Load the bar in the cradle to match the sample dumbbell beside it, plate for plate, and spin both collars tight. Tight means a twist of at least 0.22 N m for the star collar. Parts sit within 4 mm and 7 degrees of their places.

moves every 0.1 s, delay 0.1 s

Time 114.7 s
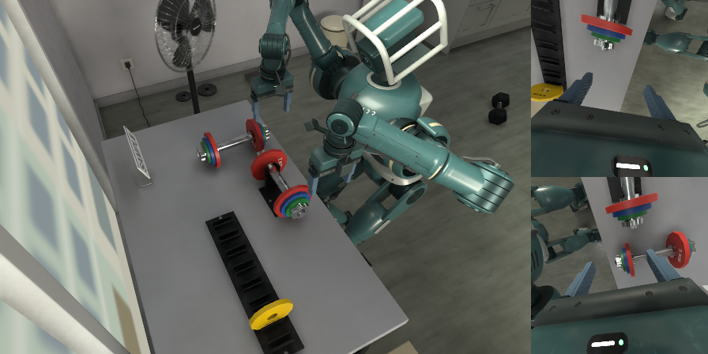C549 R507669459500600500410500456090e518610533 L542669390500600501590499543090e607633360

B448500499
B442500500
B436500500
B432500500
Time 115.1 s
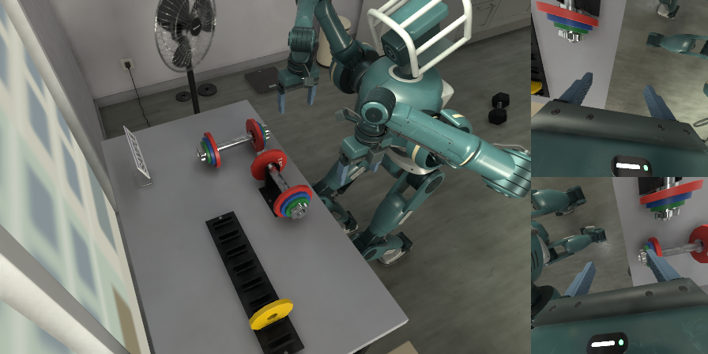C549 R527669469500600500410500457090e537610542 L562669400500600501590499543090e625633369

B429500499
B428500499
B427500499
B427500500
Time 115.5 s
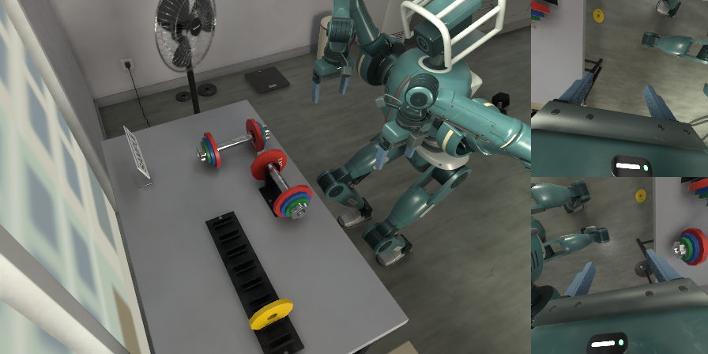C549 R554669482500600500410500457090e564610555 L588669413500600500590500543090e651633381

B429500500
B431500500
B435500499
B440500499
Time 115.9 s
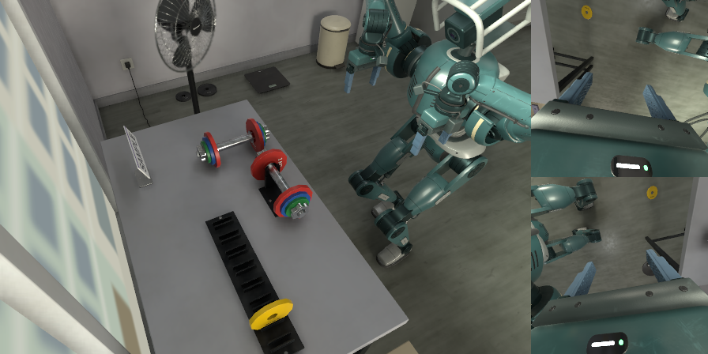C549 R581669494500600500410500457090e591610568 L615669426500600500590500543090e678633394

B446500500
B453500500
B460500500
B468500500
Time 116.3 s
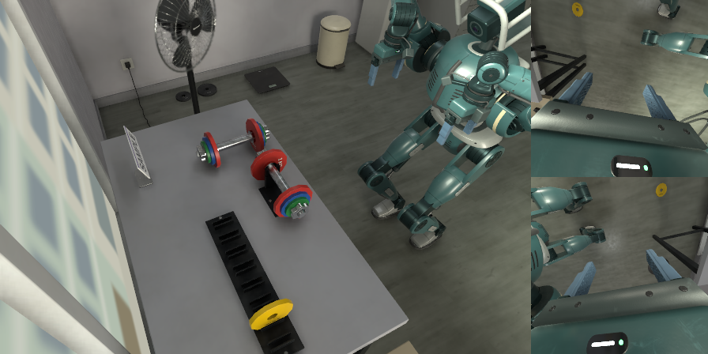C549 R601669504500600500410500457090e612610578 L635669435500600500590500543090e699633404

B477500500
B486500500
hold
hold
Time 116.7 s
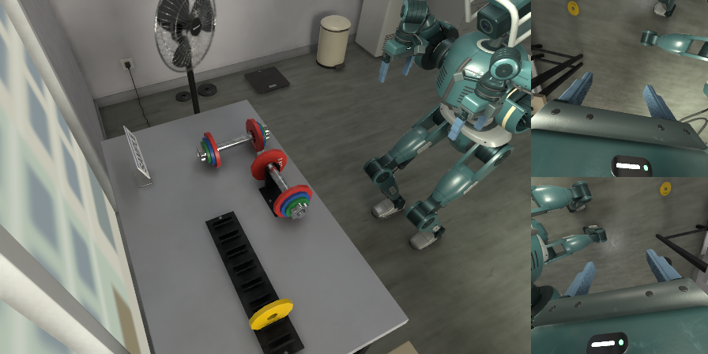C549 R609669508500600500410500457090e622610582 L643669439500600500590500543090e709633408

hold
hold
hold
L501511494500502500462
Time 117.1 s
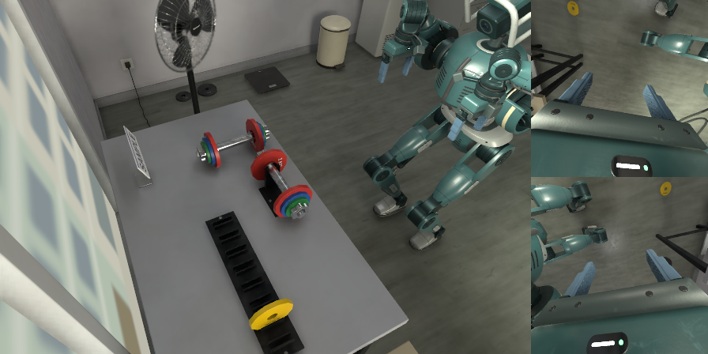C549 R608669507500600500410500457090e622610582 L642669439500600500590500543090e709633408

L503524487500505500500
L505538480500508500500
L507546477500510500500
L508551475500511500500
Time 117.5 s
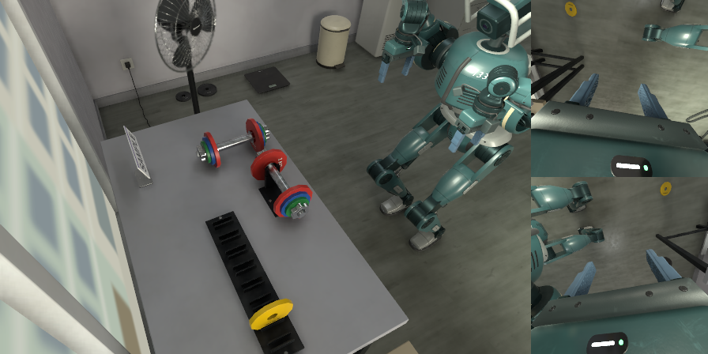C549 R609669507500600500410500457090e622610582 L644680433500600501594500535066e711638405

L509552476500512500500
L510553477499512500500e518528491
L511553478499512500500e518525494
L513554480500512500500
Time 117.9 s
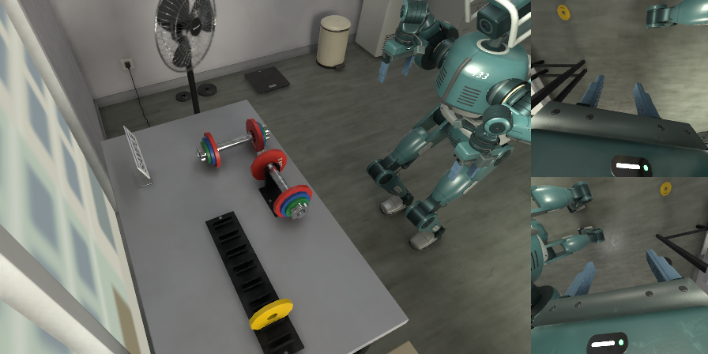C549 R609669507500600500410500457090e622610582 L648702423500600500598500519052e718651400

L514554482500512500500
L515554483499512500500
L516554485499512500500e517529499
L517554487500513500500e518529500
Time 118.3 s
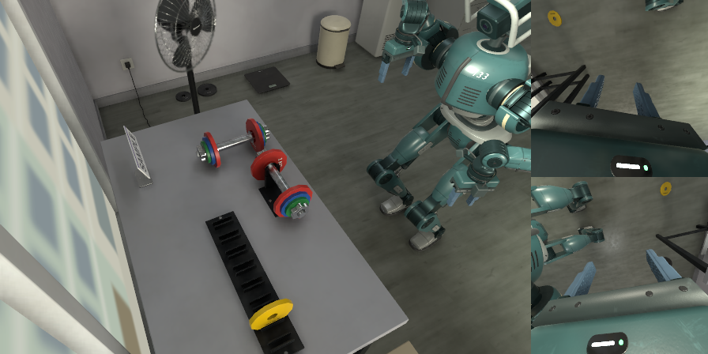C549 R609669507500600500410500457090e622610582 L654725416500600500600500501052e725663398

L519554488500513500500
L520553489499513500500
L520553491499512500500
L521554494500512500500
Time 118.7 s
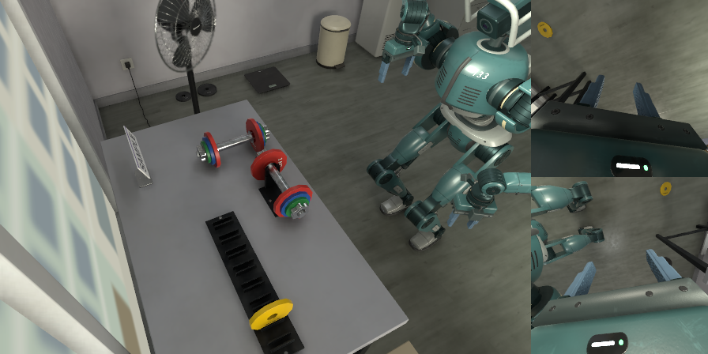C549 R609669507500600500410500457090e622610582 L662748411500600500598500482052e732673398

L523554496500513500500
L524553497500513500500e506510503
L525552499500513500500e503510502
L526552501499513500500e499510501
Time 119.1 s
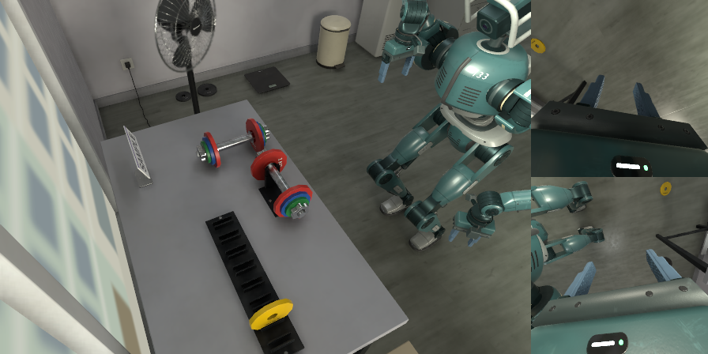C549 R609669507500600500410500457090e622610582 L671770409501600501593500464052e735677399

L526551503499513500500e495509500
L527550505500512500500e493513500
L529550507500512500500
L530550509500512500500
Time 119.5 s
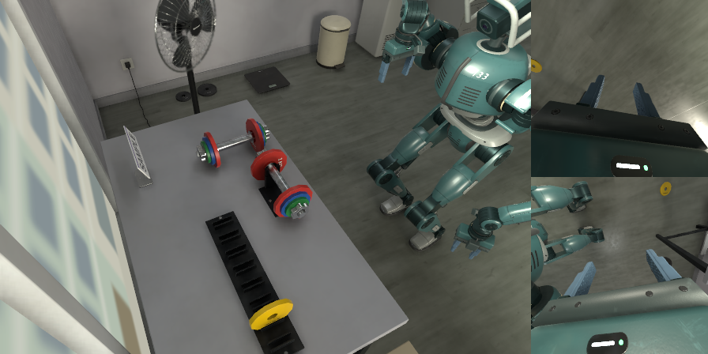C549 R609669507500600500410500457090e622610582 L682791411501600500586500448052e733681399

L530549510500513500500
L531548512500512500500e489523501
L532547513500512500500e492528504
L532546515500512500500
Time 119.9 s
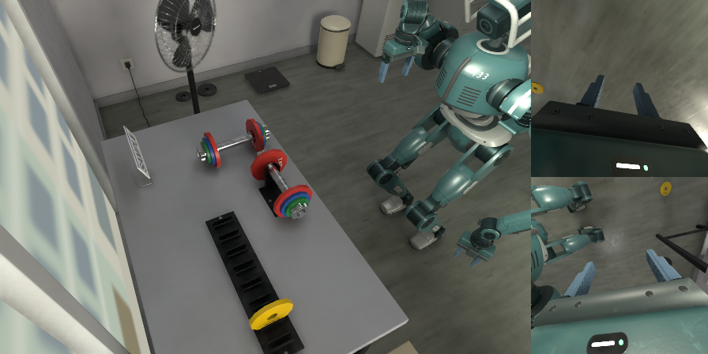C549 R608669507500600500410500457090e622610582 L695812415500600500575500434052e728689399

L532545516500512500500
L533545517499511500500e501534512
L533543518499511500500e509537517
L532539519500510500500e515535520
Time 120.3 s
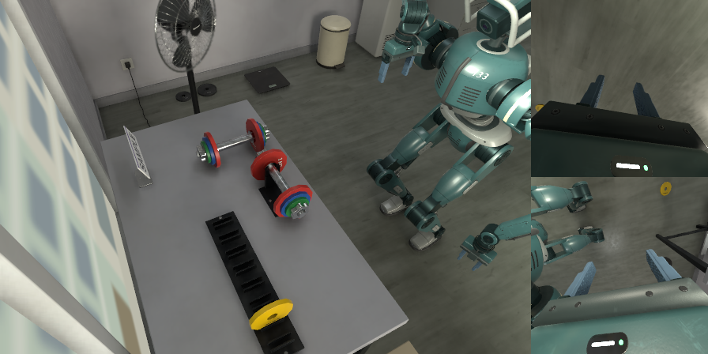C549 R608669507500600500410500457090e622610582 L709831422500600500563500422052e726703402

L530535518500510500500e519532523
L529534518500509500500e527531528
L530534518500509500500e533531535
L531532518500508499500e532529538
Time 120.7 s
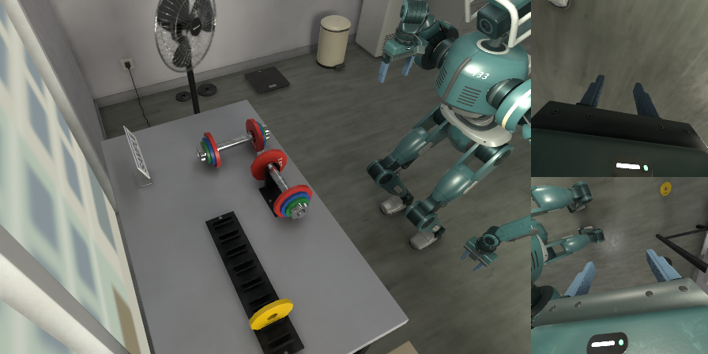C549 R609669507500600500410500457090e622610582 L721846429500600501551501414052e734717412

L528526516499507499500e524523534
L520519512500505500500e516517526
L510510506500503500500
hold
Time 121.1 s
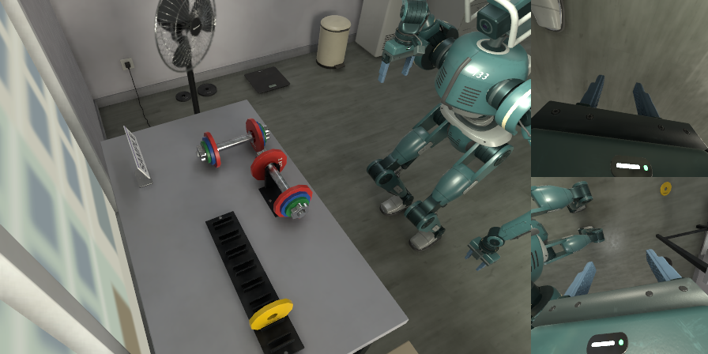C549 R609669507500600500410500457090e622610582 L731856435500600500543500410052e744727425

hold
hold
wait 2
R500503500 L500503500
R500508500e500507500 L500508500e500508501
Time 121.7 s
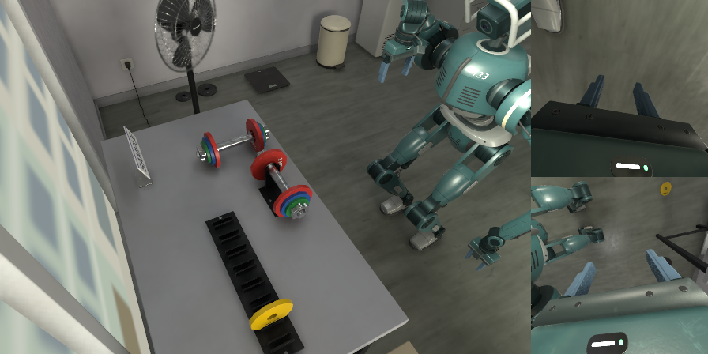C549 R609669507500600500410500457090e622610582 L731856435500600500542500409052e745728426

R500514500e500514500 L500513500e501513500
R500518500e500520500 L500517500e501518499
R500521500e500521500 L500521500e500521500
R500525500e499522500 L500526500e498525502
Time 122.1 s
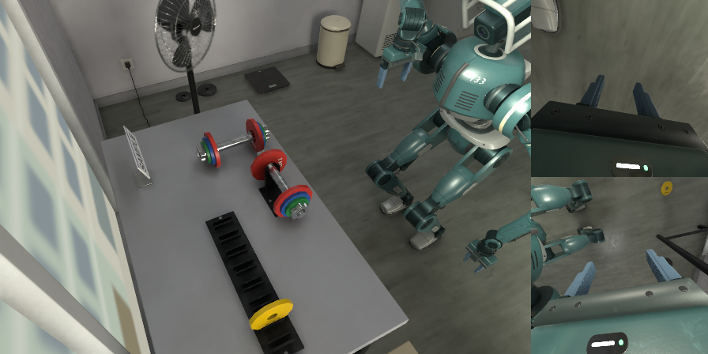C549 R609676507500600500410500457090e622615582 L731862435500600500542500409052e745733427

R500526500e499522500 L500527500e497526503
R500524500e499522500 L500524500e499523501
R500523500e500522500 L499522501e500522500
R500522500e500522500 L499522500e500522500
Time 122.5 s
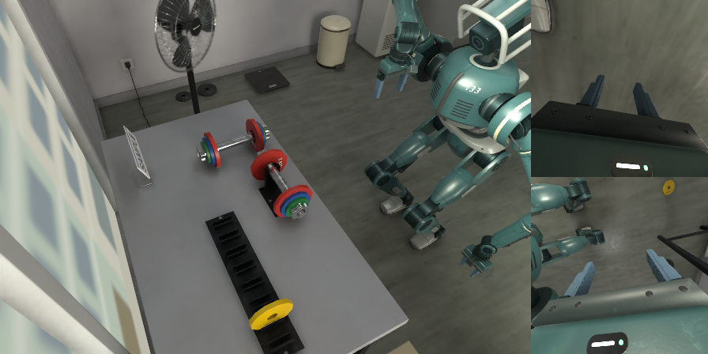C549 R609686507500600500410500457090e621624582 L731873435500600500542500409052e744743428

R500521500e500522500 L500521500e501521500
R500521500e500522500 L500521500e500521500
R500520500e500521500 L500520500e501520499
R500521500e500521500 L500521500e500521500
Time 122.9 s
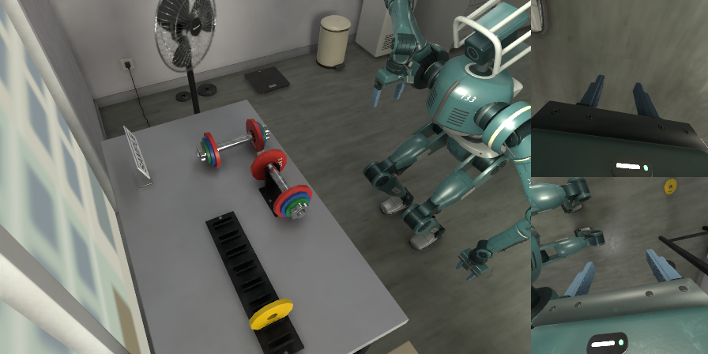C549 R609695507500600500410500457090e621633582 L731882435500600500542500409052e744752428

R500521500e500521500 L500521500e500521500
R500522500e500521500 L500522500e499522500
R500521500e500521500 L500521500e500521500
R500519500e501521500 L500520500e501520499
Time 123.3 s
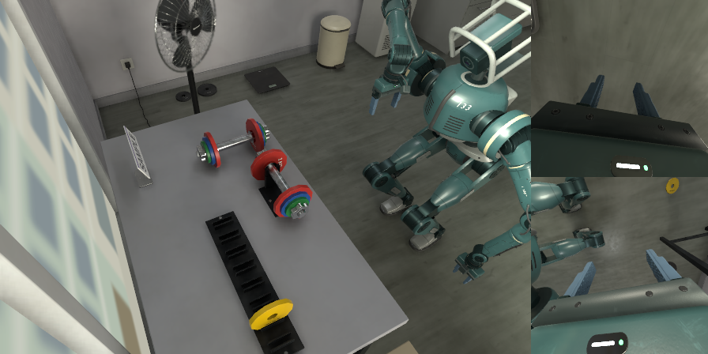C549 R608705507500600500410500457090e621644582 L731892435500600500542500409052e744763428

R500521500e500522500 L500522500e500522500
R500523500e500522500 L500523500e500522500
R500523500e500522500 L500522500e500522500
R500522500e500522500 L500521500e500521500
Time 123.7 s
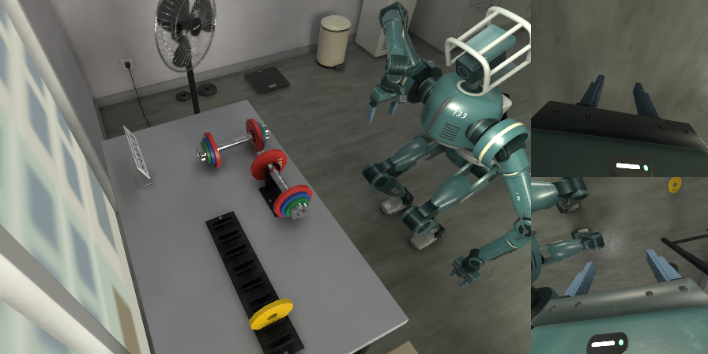C549 R608713507500600500410500457090e621651582 L731900435500600500542500409052e744770428

R500520500e500521500 L500520500e501520499
R500521500e500521500 L500521500e500521500
R500521500e500521500 L500521499e500521500
R500521500e500521500 L500521500e500521500
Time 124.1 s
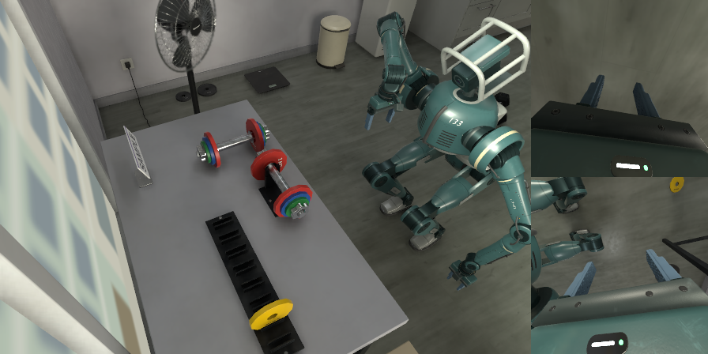C549 R609722507500600500410500457090e621660582 L731909435500600500542500409052e744779428

R500519500e501521500 L500519500e501519499
R500515500e502520501 L500516500e503517497
R500511500e501516500 L500511500e503512497
R500506500e501509500 L500506500e502507498
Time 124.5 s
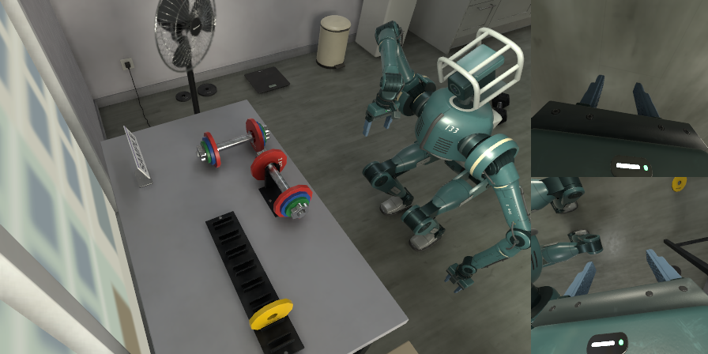C549 R608730507500600500410500457090e622669582 L731916435500600500542500409052e744787427

Le500502500
hold
hold
hold
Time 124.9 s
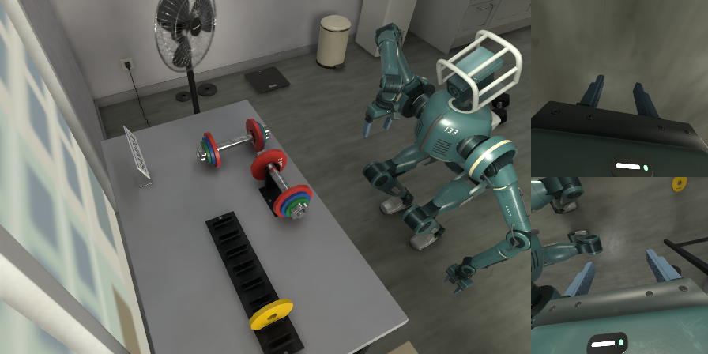C549 R609730507500600500410500457090e622671582 L731917435500600500542500409052e745789426

hold
B501501498
B502503494
B503505487
B504508479
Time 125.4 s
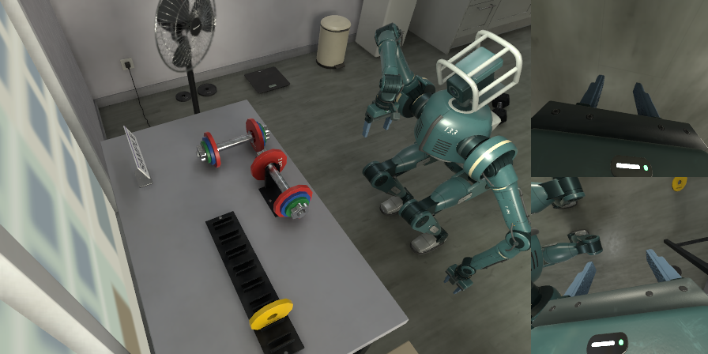C549 R608730508500600500409500458090e622671582 L730917434500600500542500409052e744789426

B506511472
B508515465
B510517458
B511520452
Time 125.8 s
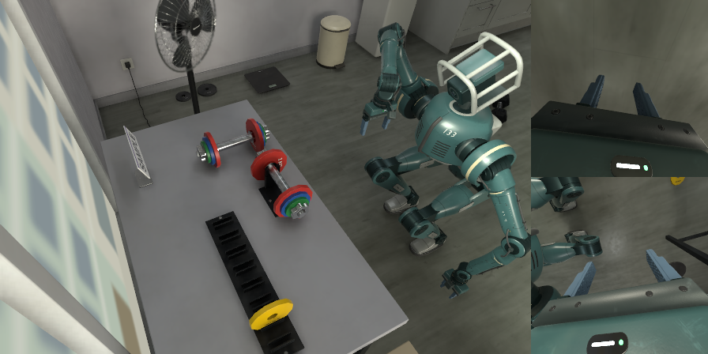C549 R606730510500600500407500465090e626671583 L722917428500600500535500406052e736789418

B513522446
B514524440
B515526435
B516528430
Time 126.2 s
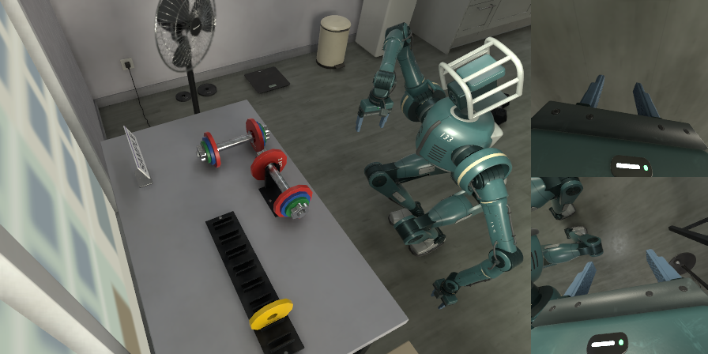C549 R603730514500600500402500479090e634671583 L705917415500600500520500402052e717789403

B518529426
B519530422
B520532419
B520533416
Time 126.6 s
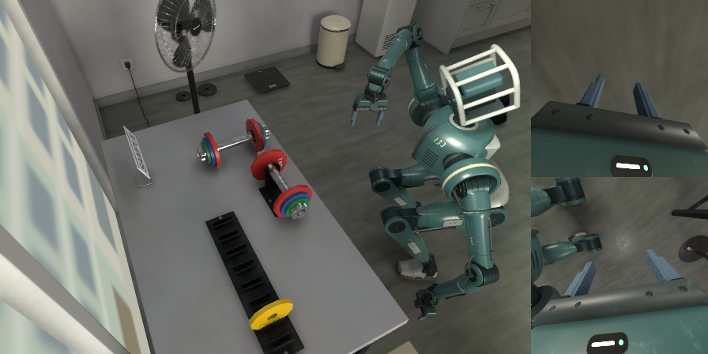C549 R600730521500600500400500500090e644671582 L679917402500600500499500400052e687789389

B521534414
B521534413
B521535412
B521535412
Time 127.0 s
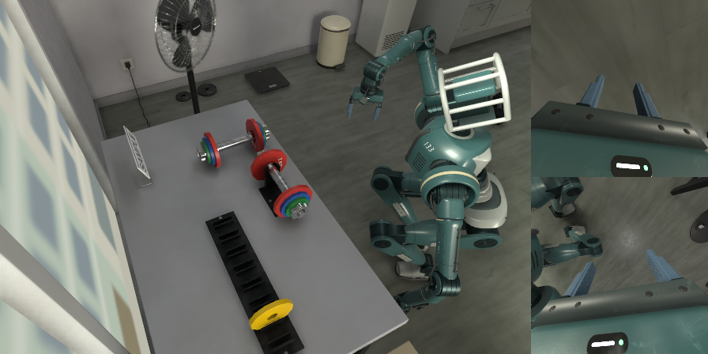C549 R598730529500600500403500525090e656671578 L645917395500600500474500403052e650789380

B521535412
B521534414
B521533415
B521533417
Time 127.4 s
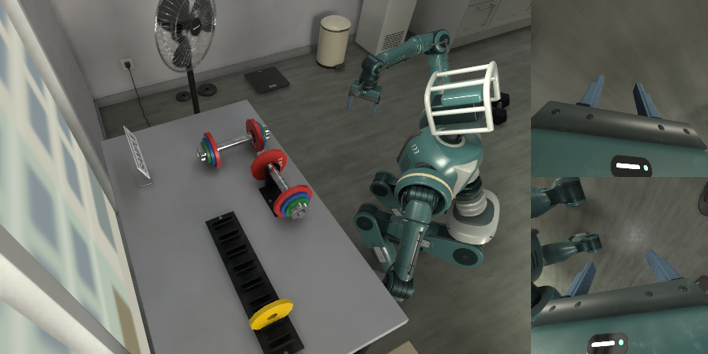C549 R598730538500600500413500549090e667671570 L610917397500600500451500413052e611789380

B520532420
B518531423
B517529427
B516527432
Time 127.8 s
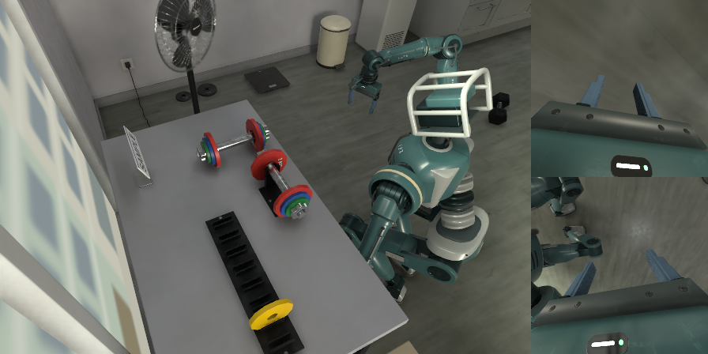C549 R600730546500600500426500568090e674671562 L579917406500600500432500427052e576789390

B515525437
B513523442
B512521447
B511519454
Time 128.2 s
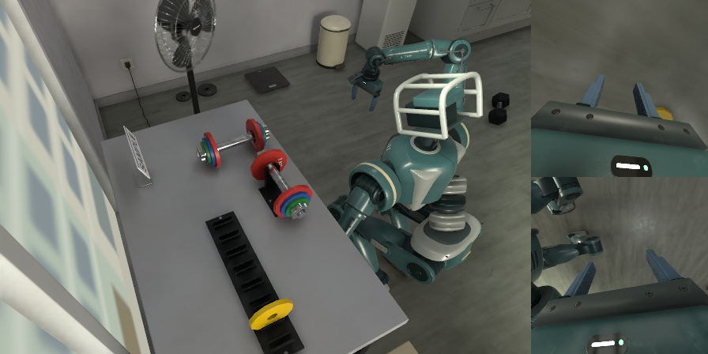C549 R603730552500600500440500580090e679671553 L556917418500600500419500441052e550789403

B509516460
B507513467
B506510474
B504508482
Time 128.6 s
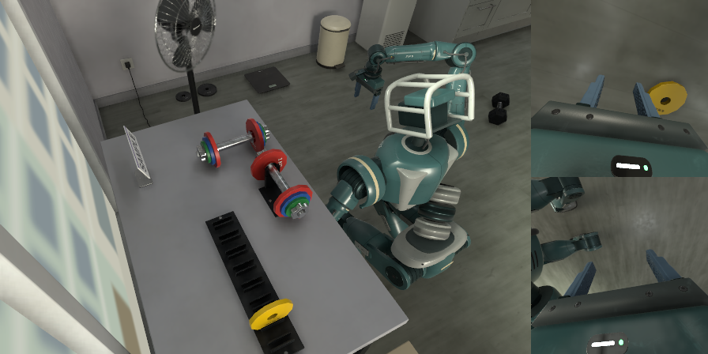C549 R606730555500600500450500587090e681671548 L543917428500600500413500451052e535789414

B502505489
hold
hold
hold
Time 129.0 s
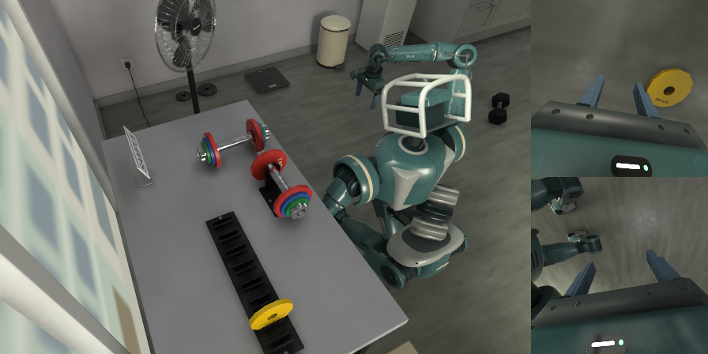C549 R607730556500600500454500589090e682671546 L539917432500600500411500455052e531789417

hold
hold
B501505500
B503514500
B505523500
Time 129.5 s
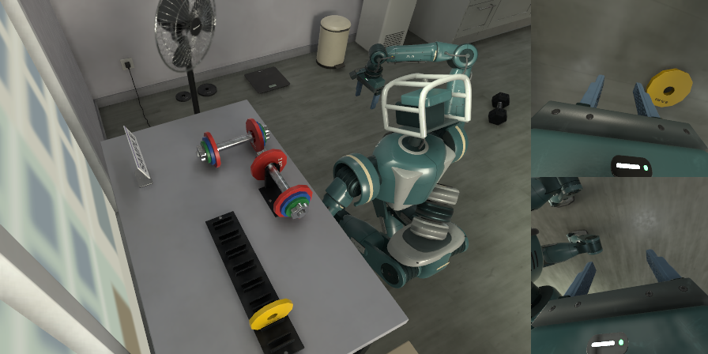C549 R606730556500600500454500589090e681671546 L538917431500600500411500454052e530789417

B506528500
B506530500
B506529500
B505525500
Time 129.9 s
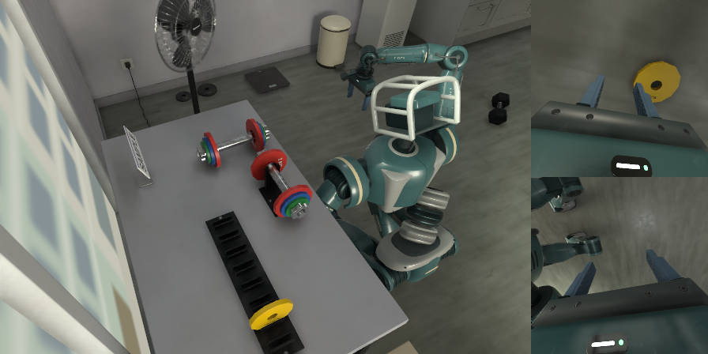C549 R596730553500600500454500589090e671671543 L528917428500600500411500454052e520789414

B504518500
B502509500
hold
hold
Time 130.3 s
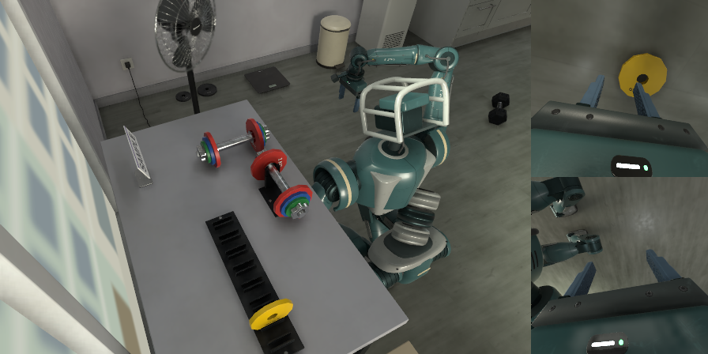C549 R587730551500600500454500589090e663671541 L520917426500600500411500454052e512789412

hold
hold
hold
L495504497500502500500
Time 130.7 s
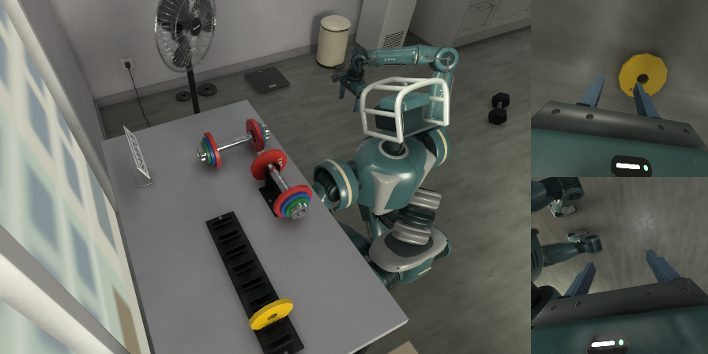C549 R588730551500600500454500589090e663671541 L520917426500600500411500454052e512789412

L491509495500504500500e504507505
L489514494500505500500e507511509
L491517495500505500500e508514513
L493517496500506500500e508515516
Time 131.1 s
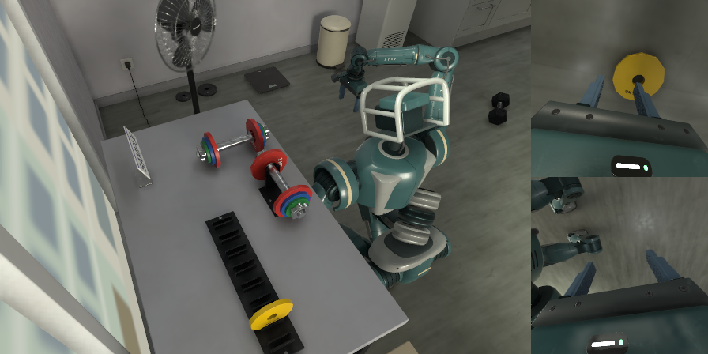C549 R588730551500600500454500589090e663671541 L517921424500600500409500459052e514791414

L496515498500505500500e508514516
L498509499500503500500e505508510
hold
hold
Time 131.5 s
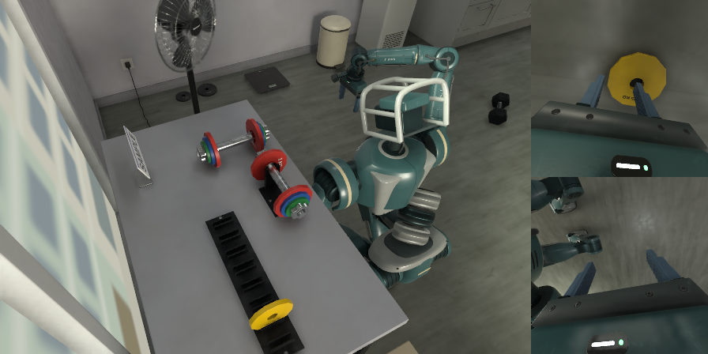C549 R588730551500600500454500589090e663671541 L515926424500600500406500465052e516796420

hold
L500500500
hold
L500502500
L500505500
L499506500
